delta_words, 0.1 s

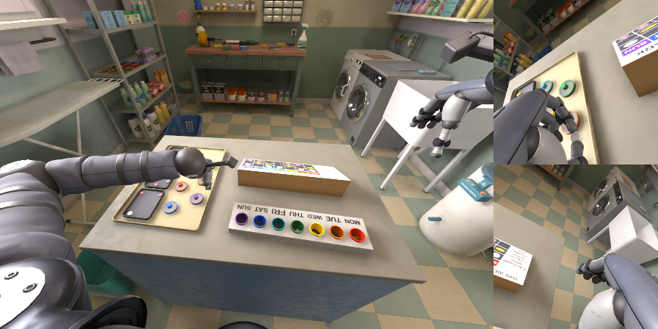R 385 214 327, 0 100 0, 34 0 94, 96, tips 15 -12 123, 21 106 124, 4 106 125, -13 107 122, -28 104 102. L -134 485 435, 0 100 1, 11 1 -99, 4, tips 17 -33 106, 19 -59 108, 7 -45 63, -10 -42 56, -22 -42 51. Base. Head 20 42. Camera 553, 0 67 74, 100 0 0

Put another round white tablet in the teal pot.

R right 0 L right 49 near 23 cw 4 close 4t501497499i501504498m500500500r499500501l501500500 B500500500
